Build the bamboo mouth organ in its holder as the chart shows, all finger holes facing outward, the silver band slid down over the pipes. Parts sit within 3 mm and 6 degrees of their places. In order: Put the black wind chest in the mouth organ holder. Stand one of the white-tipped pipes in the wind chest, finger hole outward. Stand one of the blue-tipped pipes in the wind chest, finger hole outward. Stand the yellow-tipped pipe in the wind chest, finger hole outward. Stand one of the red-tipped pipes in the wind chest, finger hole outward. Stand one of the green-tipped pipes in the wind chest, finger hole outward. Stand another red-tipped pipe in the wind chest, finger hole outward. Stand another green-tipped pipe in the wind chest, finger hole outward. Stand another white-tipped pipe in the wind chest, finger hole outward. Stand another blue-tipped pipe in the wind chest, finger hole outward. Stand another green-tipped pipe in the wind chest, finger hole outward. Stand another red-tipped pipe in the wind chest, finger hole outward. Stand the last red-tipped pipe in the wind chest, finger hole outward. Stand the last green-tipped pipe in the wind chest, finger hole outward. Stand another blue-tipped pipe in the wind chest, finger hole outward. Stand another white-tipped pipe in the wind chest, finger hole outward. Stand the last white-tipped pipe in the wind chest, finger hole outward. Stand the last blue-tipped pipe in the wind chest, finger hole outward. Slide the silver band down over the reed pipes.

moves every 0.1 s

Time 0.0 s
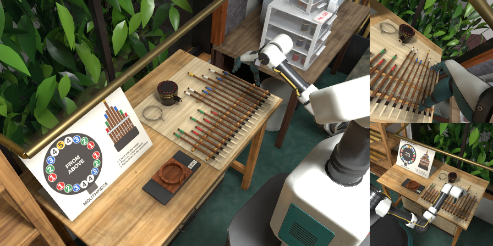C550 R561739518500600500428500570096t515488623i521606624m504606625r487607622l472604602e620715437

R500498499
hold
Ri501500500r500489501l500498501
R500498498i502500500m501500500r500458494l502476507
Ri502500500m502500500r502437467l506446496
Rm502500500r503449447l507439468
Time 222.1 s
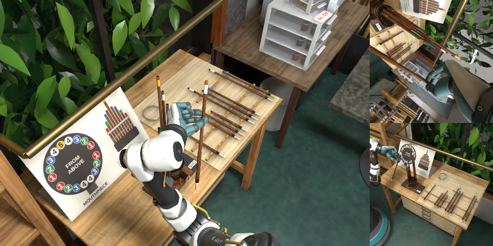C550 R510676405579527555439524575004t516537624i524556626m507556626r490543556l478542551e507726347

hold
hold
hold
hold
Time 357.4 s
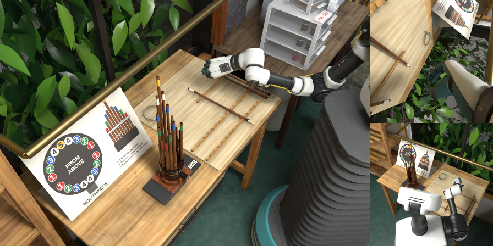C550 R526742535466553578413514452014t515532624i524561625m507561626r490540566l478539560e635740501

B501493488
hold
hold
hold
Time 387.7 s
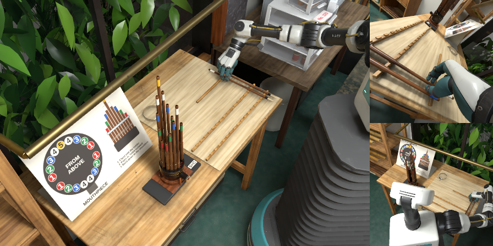C550 R548777557493599490439488421009t515535625i524559626m506559625r490540566l479539559e627708541

Rt500506500i500494500m500495500
Rt500505498i500498499m500499499
Rt501511496i499496498m500497498r500501498l500500498
Rt501516494i498494497m500494496r500500497
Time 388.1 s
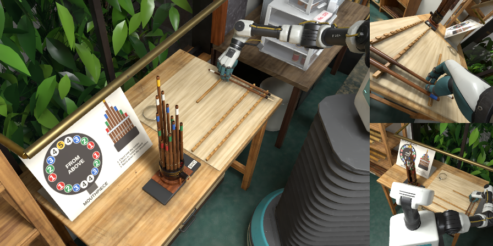C550 R548777557493599491439488421006t515537625i524557626m506557626r490540566l479539559e627708541

Ri498493497l501500497
Ri498492497m500492497r500500497
Rm499493497r500500497l501501497
Rt502515495
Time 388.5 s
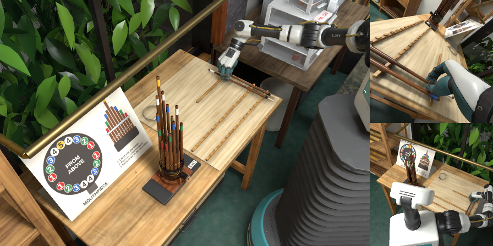C550 R548777557493599491439488421004t515538625i523557625m507557625r491540562l479539556e627708541

R501498499r500500497l500500498
R501496499l500500498
R501486499r499500497l500500498
R500475498
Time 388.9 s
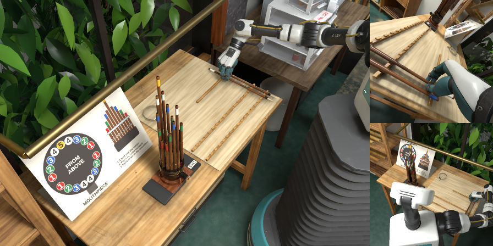C550 R548776557493599490439488421004t515538625i523557625m506557625r491540559l479540553e628707542

R497469495501499501500
R492469490501498503500r500501499l500501499
R480469479502496505500
R469470469504493508500
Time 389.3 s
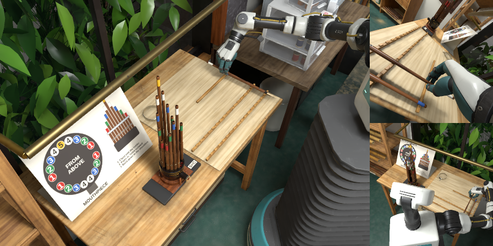C550 R544763554489599492442487419004t515538625i523557625m506557625r490541557l479541552e631702546

R462470461506492510500r500501499l500501499
R461469458507492511500
R462467456508493513500
R466466456509493514500r500502499
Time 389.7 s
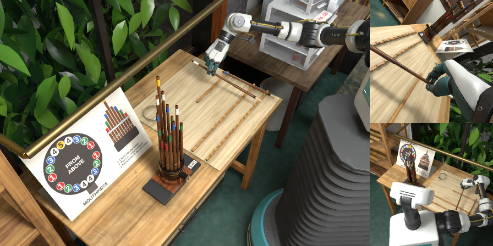C550 R527750537474597500454488412004t515538625i523557625m506557625r490541556l478542551e625707541

R470464455510493515500
R475463454511494516500
R481463455511496518500
R488463457511496520500
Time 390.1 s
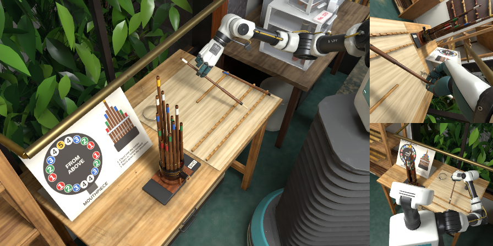C550 R515735519452587511464493407004t515538625i523557625m506557625r490543556l478542551e620715532

R494465461511497521500
R497468466510498520500
R498469473509499521500
R497469479509500521500
